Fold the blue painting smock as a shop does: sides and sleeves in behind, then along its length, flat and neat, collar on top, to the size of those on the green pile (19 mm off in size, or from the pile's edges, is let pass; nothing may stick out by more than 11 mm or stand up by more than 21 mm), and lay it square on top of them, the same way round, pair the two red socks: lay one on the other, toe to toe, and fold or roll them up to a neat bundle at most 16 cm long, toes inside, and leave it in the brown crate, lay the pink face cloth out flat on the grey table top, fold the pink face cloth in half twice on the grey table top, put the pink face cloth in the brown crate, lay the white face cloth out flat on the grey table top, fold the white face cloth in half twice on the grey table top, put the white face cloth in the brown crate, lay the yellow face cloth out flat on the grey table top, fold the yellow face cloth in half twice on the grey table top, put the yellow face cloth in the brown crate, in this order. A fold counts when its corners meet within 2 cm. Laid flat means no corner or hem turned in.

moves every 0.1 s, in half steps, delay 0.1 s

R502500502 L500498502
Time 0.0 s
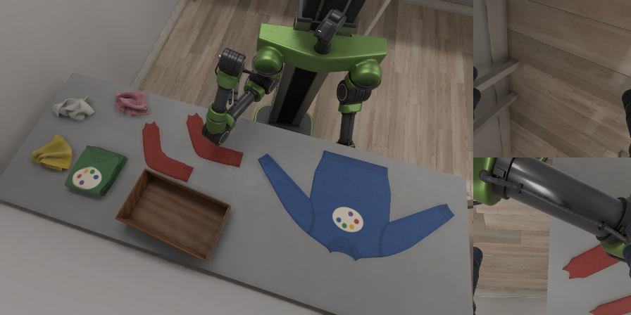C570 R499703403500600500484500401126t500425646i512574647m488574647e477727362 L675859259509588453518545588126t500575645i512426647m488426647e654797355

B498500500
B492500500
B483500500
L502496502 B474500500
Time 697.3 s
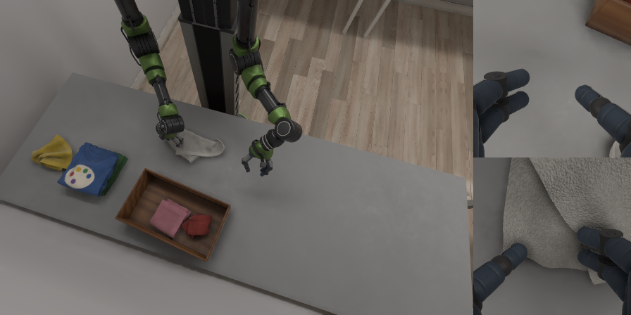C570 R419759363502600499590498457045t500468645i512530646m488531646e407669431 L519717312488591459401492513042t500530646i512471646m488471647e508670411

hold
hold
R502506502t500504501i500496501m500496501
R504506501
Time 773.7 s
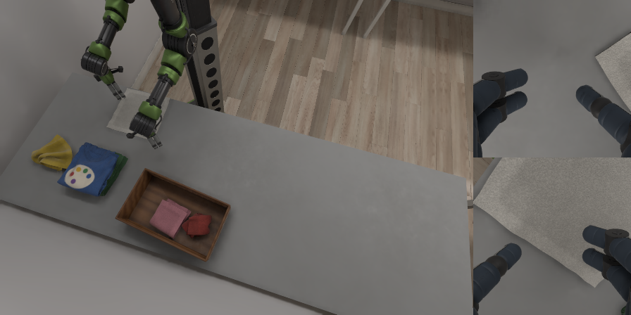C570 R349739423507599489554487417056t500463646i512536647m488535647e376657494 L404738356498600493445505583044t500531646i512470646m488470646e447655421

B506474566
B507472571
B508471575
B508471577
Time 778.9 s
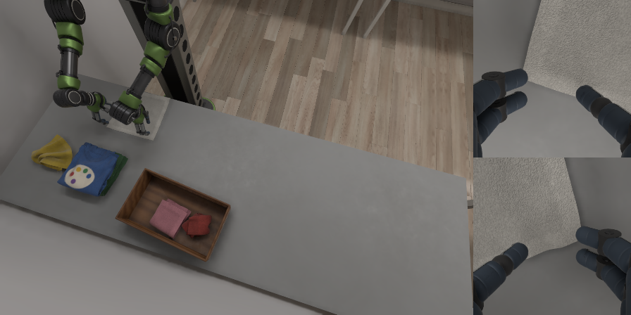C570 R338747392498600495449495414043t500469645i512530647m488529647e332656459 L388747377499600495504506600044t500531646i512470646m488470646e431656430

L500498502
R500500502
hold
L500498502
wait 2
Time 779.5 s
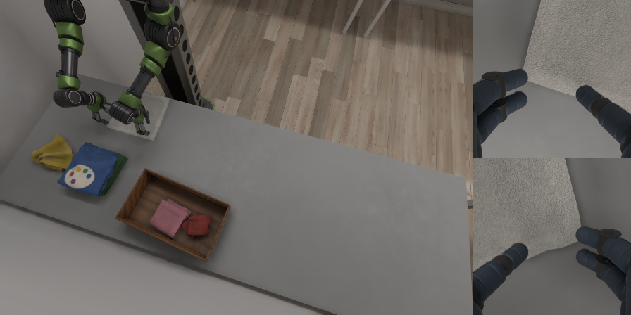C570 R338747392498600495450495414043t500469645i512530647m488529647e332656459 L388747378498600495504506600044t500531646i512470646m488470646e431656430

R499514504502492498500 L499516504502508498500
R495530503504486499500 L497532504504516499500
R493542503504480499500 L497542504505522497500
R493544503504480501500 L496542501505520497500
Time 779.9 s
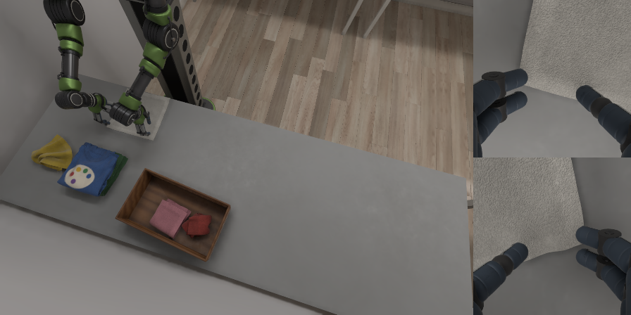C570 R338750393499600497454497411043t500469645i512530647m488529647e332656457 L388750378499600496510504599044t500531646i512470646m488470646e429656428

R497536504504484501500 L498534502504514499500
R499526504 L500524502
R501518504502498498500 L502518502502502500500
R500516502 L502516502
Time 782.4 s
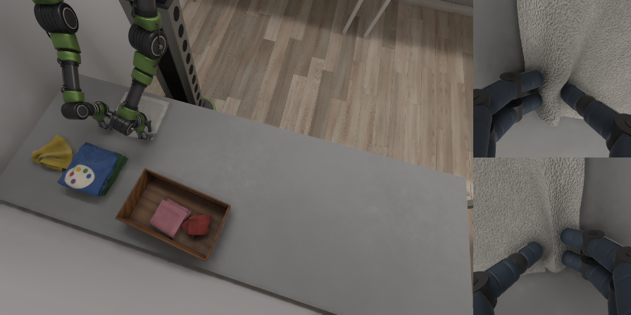C570 R336760389500600500462500408014t500484645i512515646m488514646e331652442 L386760375500600500518500598015t500516646i512484647m488485647e420652415

R499504494t500505500i500497501m500496500 L497502493t500500499i500505500m500505500
R499504494t500506500i500496501m500495501 L499502494i500506500m500505500
R499504494t500501499i500495500m500496500 L499502494t500500499i500506499m500505500
R499504494i500495500m500495500 L499502496t500499500i500506500m500505500
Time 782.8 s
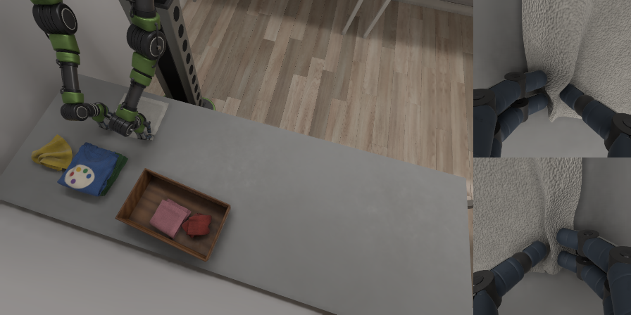C570 R336760388500600500462500408007t500487646i512512647m488510647e331651440 L385760374500600500518500598010t500516646i512487647m488490647e419651413

R499504496i500495500m500494500 L498502498t500499500i500506500m500505500
Rt500501500i500495500 L498502498i500506500m500505500
Rt500501500i500495500m500495500 Li500507499m500506500
Rt500501500i500495500m500495500 Lt500493497i500506497m500504498
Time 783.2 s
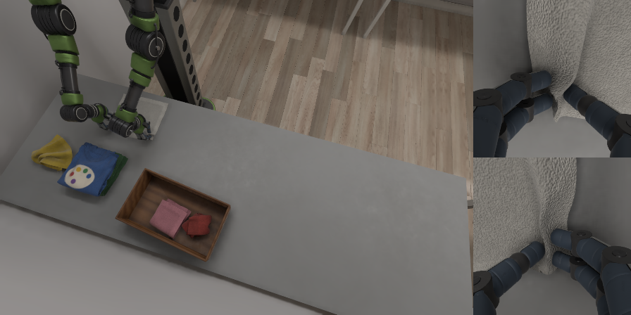C570 R336760387500600500462500408004t500484646i512507647m488505647e331650438 L385759373500600500518500598009t500519646i512491648m488494647e419651412

Ri500494500 Lt500482493i500513494m500511494
Rt500507498i500496498m500495498 Lt500473487i500520489m500517489
Rt500518492i500489494m500488493 Lt500472486i500522488m500519489
Rt500527487i500482490m500481489 Lm500518490
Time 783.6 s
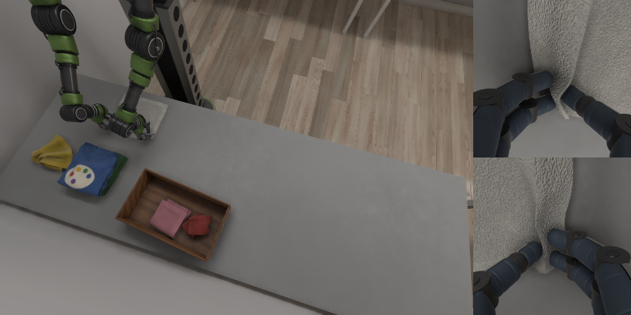C570 R336759386500600500462500408003t500483646i512504647m488503647e331650438 L385760372500600500518500598001t500514644i512494647m488497645e418650412

Rt500529485i500480489m500479488 Lt500477488
hold
hold
R501498506496500501500 L503498507496500501500
R500492510491500503500 L502492511489500502500
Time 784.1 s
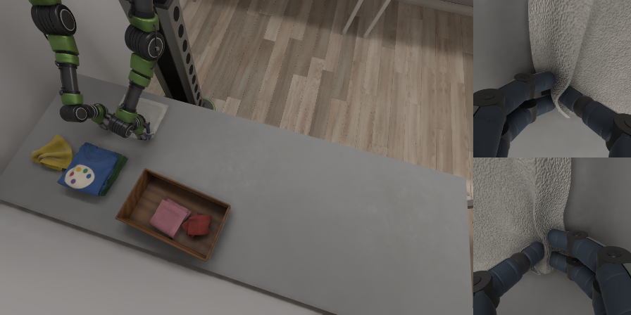C570 R336760386500600500462500408000t500486645i512504646m488502647e331650438 L385760372500600500518500598000t500513644i512495646m488497645e418650412

R502488513487500504500 L504486513487500504500
R504486515485500504500t500527486 L504484515485500506500
R505484517483500505500 L505484517483500505500
R507484519481500507500 L505484519481500507500
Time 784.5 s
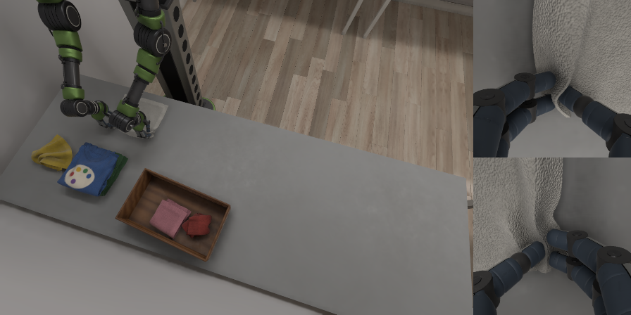C570 R336758388498600492462492408000t500486645i512504646m488502647e332654448 L385757374498600492518508598000t500513644i512495646m488497645e423654420

R506484521479500506500 L506484521479500506500
R506482521479500506500 L506482521479500506500
R508482526479500506500 L508484524479500506500
R509484528477500506500 L509484528478500508500
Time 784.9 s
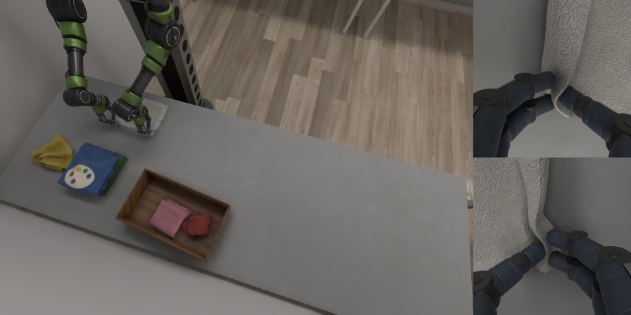C570 R337755391494598480463479410000t500486645i512504646m488502647e332657462 L386755377494598479518521596000t500513643i512495646m488497646e431657432

R509486530477500506500 L509484530476500508500
R509486530476500508500t500526486 L509484530476500508500
R509484532476500508500 L509484530476500508500
R509486532477500506500 L511486532476500508500
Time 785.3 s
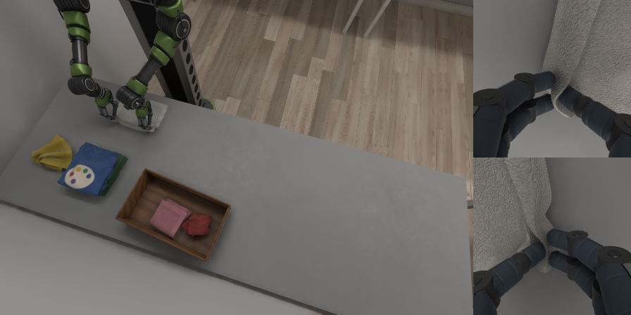C570 R339752396490594466464465414000t500486645i512504646m488503647e332657476 L387752382490593466516535592000t500513643i512495646m488497646e439657443

R509490532475500506500 L510490534474500508500
R510494534474500508500 L510494536474500508500t500478489
R512496539472500509500 L512496537474500508500
R512494539472500507500 L512496537474500510500
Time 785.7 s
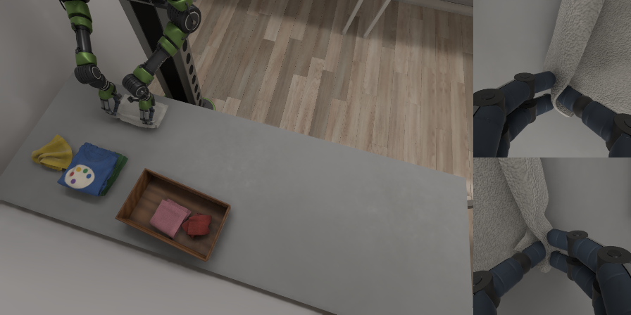C570 R340750401486587452466451420000t500487645i512504646m488503647e330656489 L389750387486587452514550586000t500512643i512495646m488497646e449656452

R512494539472500507500 L512496537472500509500
R510496536472500507500 L512496537472500509500
R510500534474500508500 L510500536474500508500
R511504532477500506500 L510504534477500506500
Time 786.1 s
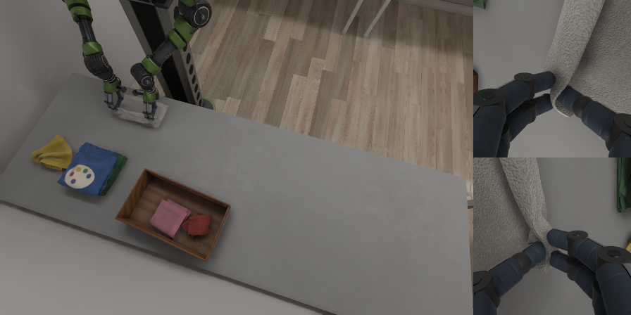C570 R342749408481577438469436430000t500487645i512504646m488503647e324653500 L391749393482576438511564576000t500512643i512495646m488496646e459653457

R509506532479500506500 L509506532479500506500
R509508530479500506500 L509506530479500506500
R509508530479500506500 L511508530479502506500
R509506528479498504500 L509506528481502507500
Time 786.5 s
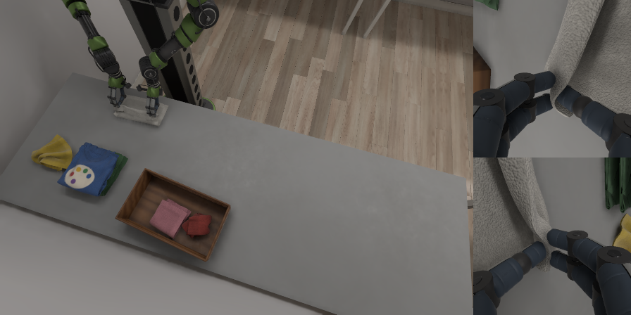C570 R344750413478567429471426440000t500487645i512504646m488503647e316651503 L392750399480566428509575566000t500512643i512494646m488496646e467651454

R506504521485498504500 L507504519487502506500
hold
hold
hold
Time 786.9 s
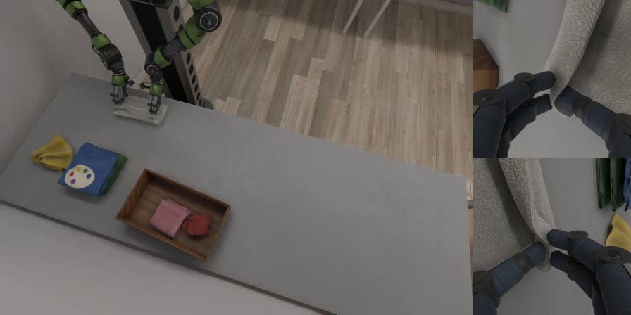C570 R344751416477560423473420446000t500487645i512504646m488503647e309650501 L393750402478560423507580560000t500512643i512494646m488496646e471651449

hold
hold
hold
L500502500
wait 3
R503502507496500499500 L503502507498500502500
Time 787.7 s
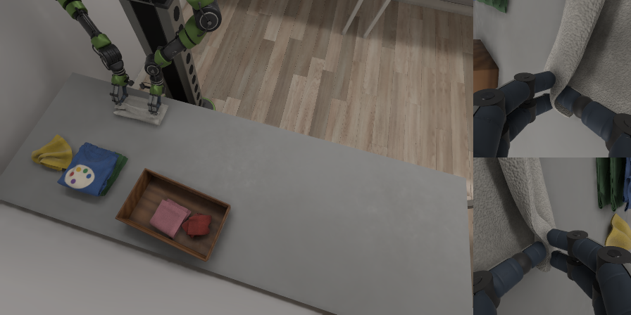C570 R344751416477560423473421445000t500487645i512504646m488503647e309650501 L393751402477560423507580560000t500512643i512494646m488496646e471651449

R504506513494500501500 L504506513495500503500
R505510519493500503500 L507508519493500503500
R505510519493500503500 L505510519491500503500
R505508517 L503508517
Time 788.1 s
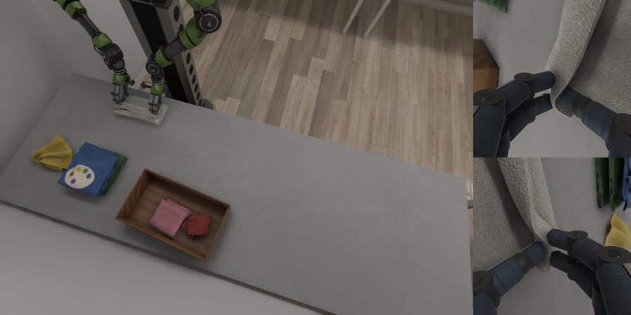C570 R345751418477558422474419448000t500487645i512504646m488503647e307650499 L394751403477558422506581558000t500512643i512494646m488496646e472651446

R504506513 L504508513
R502506511498500500500 L504506511
R502506511 L505506509
R505506509 L503506509
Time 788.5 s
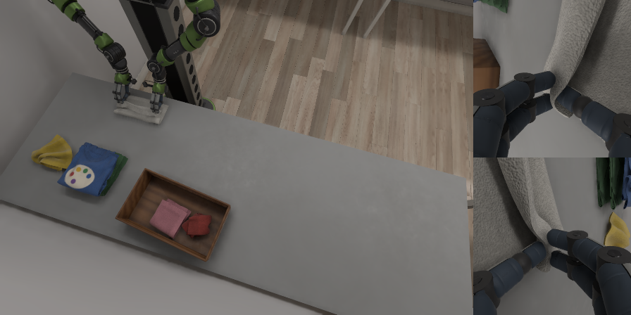C570 R346753420477556421474418449000t500487645i512504646m488503647e304650496 L394753406476556420506583556000t500512643i512494646m488496646e472651442

R505506509 L503506509
hold
hold
hold
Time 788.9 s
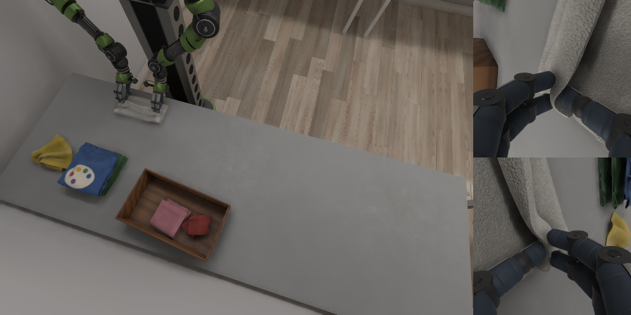C570 R346754422477556420474417450000t500487645i512504646m488503647e303650495 L395754407476556420506583556000t500512643i512494646m488496646e471651441

hold
R499500504 L500500502
R499500508
R496500510
R496502510 L498502502
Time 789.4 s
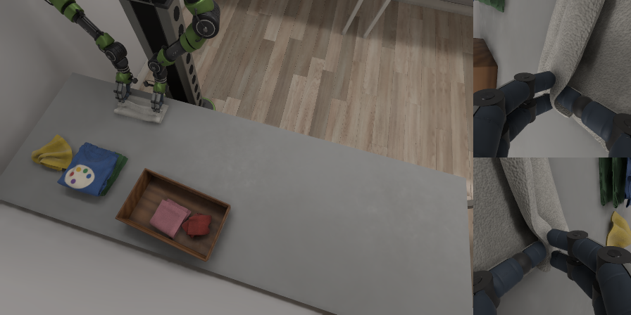C570 R346754422477556420474417450000t500487645i512504646m488503647e303650494 L395754407476556420506583556000t500512643i512494646m488496646e471651441

hold
R499500504
hold
hold
hold
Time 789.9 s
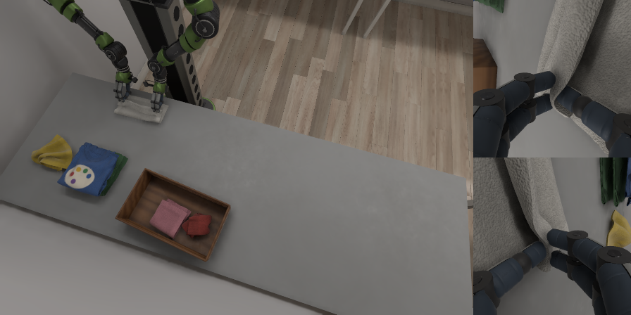C570 R346754423477556420474417450000t500487645i512504646m488503647e301650494 L395754407476556420506583556000t500512643i512494646m488496646e471651441

R500498500t500522489i500483491m500482490 L500496498t500481491i500517491m500516491
R498496498t500511495i500496496m500496495 L500494498t500492497i500504496m500503496
R498494498t500496500i500511500m500512499 L501492496t500505502i500490500m500488500
R498492498t500491501i500517500m500517499 L501494496t500510503i500485500m500483500
R499492496t500489502i500516500m500517500 L501494496t500513503i500486500m500483501
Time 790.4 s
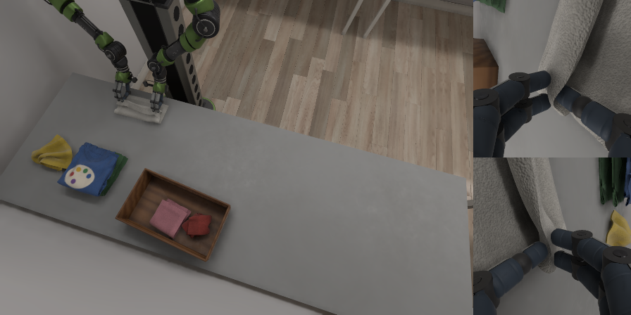C570 R345753423477556420474417450005t500487644i512509646m488509646e302650494 L394753407476556420506583556006t500513643i512488646m488491646e471651441

R499492496t500492501i500511500m500511500 L501494496m500489501
R499494496t500497500i500504500m500504500 L501492496t500503500i500497500m500496500
R498494498 L499494496
R498496498 L498494498m500501500
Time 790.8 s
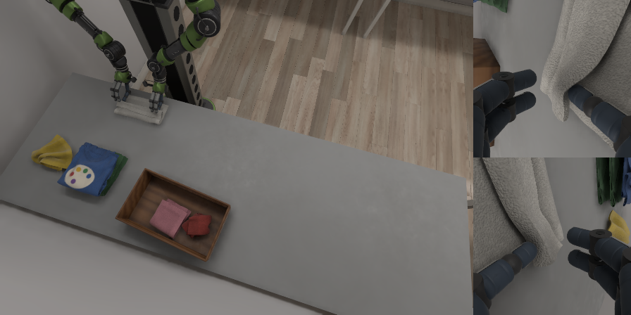C570 R345752422477556420474417450027t500477645i512522646m488522646e302649496 L395752406476556420506583556028t500523645i512478647m488478647e472651442

R498496498 Lt500499500
hold
hold
hold
R505498507502500500500 L503498507
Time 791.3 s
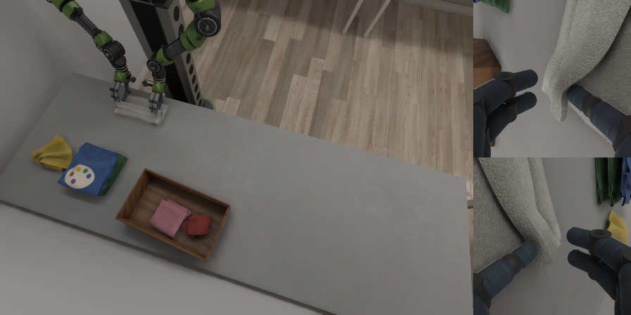C570 R345752422477556420474417450027t500477645i512522646m488521646e302649497 L394752406476556420506583556027t500522645i512479646m488479647e472651442

R506498515 L506498515502500500500
R506496521 L506496521502500498500
R506496521502500498500 L506496521502500498500
R508496522 L506496521502500498500
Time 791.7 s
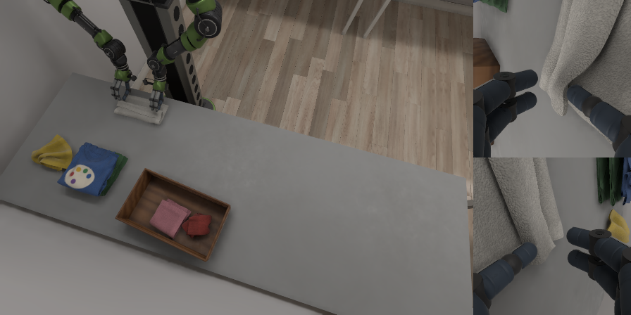C570 R346751425477557421474418449027t500477645i512522646m488521646e299649494 L395751409477557421506582557026t500522645i512479646m488479647e473650439

R506498521504500499500 L506498521
R506498523 L506498521504500499500
R506496521504500499500 L506496521504500499500
R507490517509500497500 L506490521511498498500
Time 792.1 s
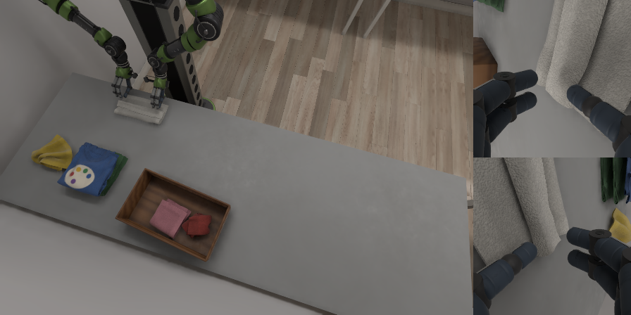C570 R347751428477558422474419447027t500477645i512522646m488521646e296648491 L396751412477558422507581558026t500522645i512479646m488479647e474650437

R506482513515500496500 L506482521515500494500
R504478513519500495500 L505476519519500493500
R504476511521500494500 L505476519519500495500
R503484509 L504484513515500496500
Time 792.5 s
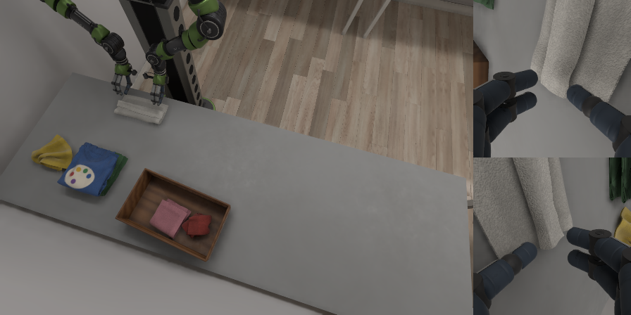C570 R348748431479566428472425440027t500477645i512522646m488521646e294647494 L397748416479566428509575566026t500522645i512479646m488479647e477649436

hold
hold
hold
hold
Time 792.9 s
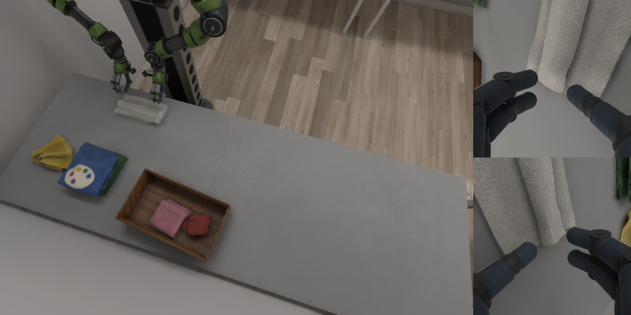C570 R348747432480569431471428437027t500477645i512522646m488521646e295646498 L398747417480570431510571569026t500522645i512479646m488479647e479648439

hold
R499496494513500498500t500495500i500505500m500505500 L499496494511500496500t500504500i500496500m500496500
R500494488523498496500t500487500i500513500m500513500 L498494489522502492500t500513500i500488500m500487500
R501492484530498493500t500479500i500521500m500521500 L496492485528502489500t500521500i500480500m500479500
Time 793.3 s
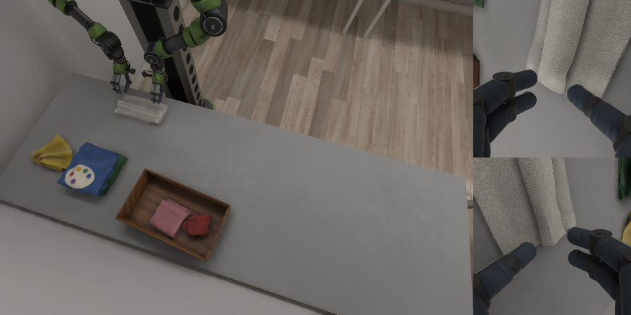C570 R348746431480572434470431434031t500475645i512523646m488523646e296646499 L397746416481572434511569572030t500524646i512477647m488477647e479648440

R501492482532496491500 L494492485530502489500t500518500i500482500
R499492480532498491500i500511500 L495492483530502489500
R497494479534498492500m500505500 L494494479532504489500
R496500475534498492500 L492502474533502487500
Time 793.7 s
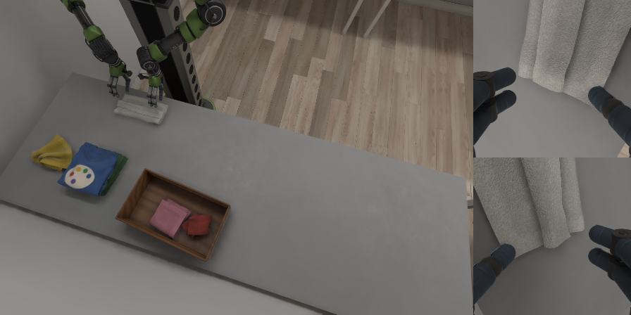C570 R348745429485585449469447421068t500457645i512542646m488542646e309648508 L397745414485585449516553583067t500543646i512459647m488459647e475649454

R493508470536498490500 L489510470535500488500
R492514466536500490500 L489514468535500488500m500499500
R490518466536500490500 L492516466536500490500
R490518466536500490500 L492516466536500490500
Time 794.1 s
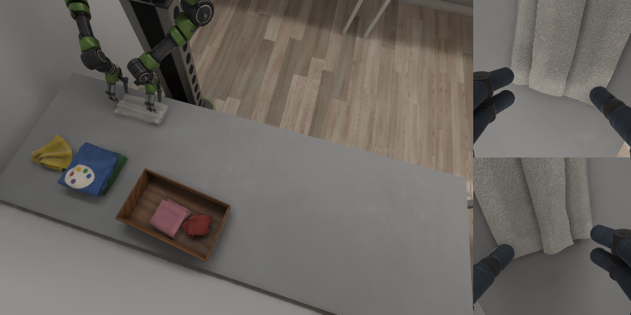C570 R347747424491594468467467412069t500456645i512542646m488543646e323652502 L395747409491594468520533592069t500544646i512458647m488458647e462653458

R491518470534500490500 L491518470534500490500
R494518479528500493500 L494518479528500491500
R497518491521500494500 L495520491520500491500
R500520498517500497500 L500520498515500494500
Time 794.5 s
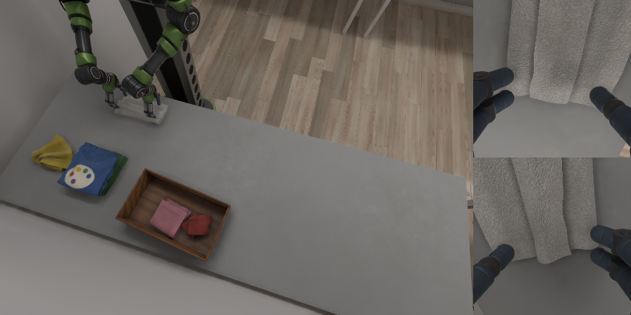C570 R346751419497599488466487407070t500456645i512542646m488543646e330656488 L394751405496599488521513597069t500544646i512458647m488457647e448656452

R502520502515500496500 L500520502513500494500
R502522502515500496500 L501520504515500494500
R500520502513502496500 L500520502513500496500
R500516502509500497500 L502518502509500497500
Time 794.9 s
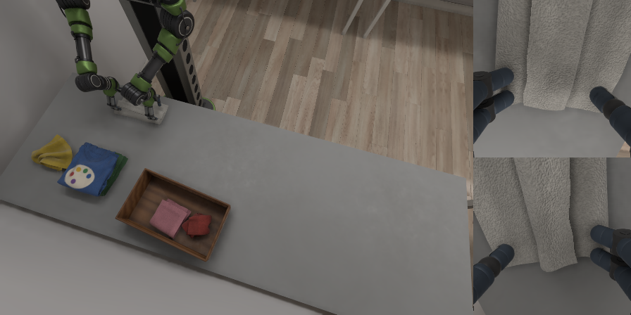C570 R346755419499600497465497406070t500456645i512542646m488543646e331657480 L394755405499600497522503598069t500544646i512458647m488457647e442657446

R499512504504500499500 L502514502
R501510504 L501510504
R501510504 L501508504
R501510504 L501508504
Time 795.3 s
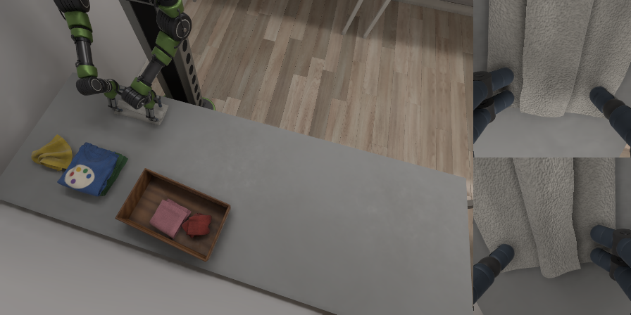C570 R346757420500600500465500406070t500456645i512542646m488543646e332657477 L394757405500600500522500598069t500544646i512458647m488457647e440657444

R501508504 L501508504
R503506507 L501506506
R504502511 L504502511
R506500515 L506500515
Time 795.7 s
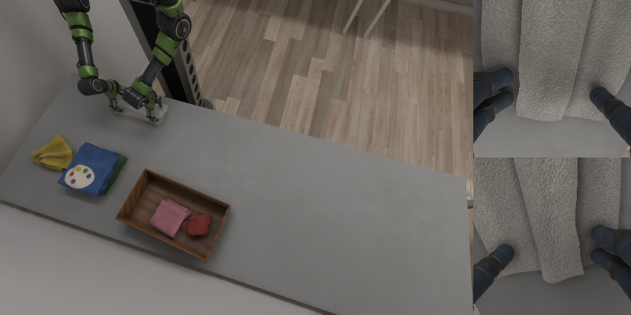C570 R346759420500600500465500406070t500456645i512543646m488543646e332657477 L395759406500600500522500598070t500544646i512457647m488457647e440657444

R505500517 L505500517
R505500517 L505500517
R503500517 L505500517
R504500515 L506500515
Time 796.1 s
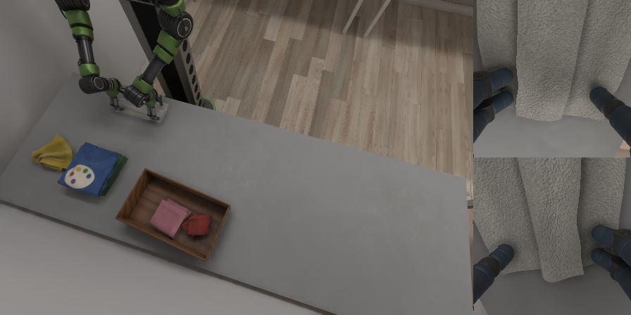C570 R347759423500600500465500406070t500456645i512543646m488543646e331657479 L395759409500600499522501598070t500544646i512457647m488457647e441657445

R506498515 L504498515
R506498513 L504498513m500501500
R506498515m500499500 L504498513
R504498515m500499501 L506498513
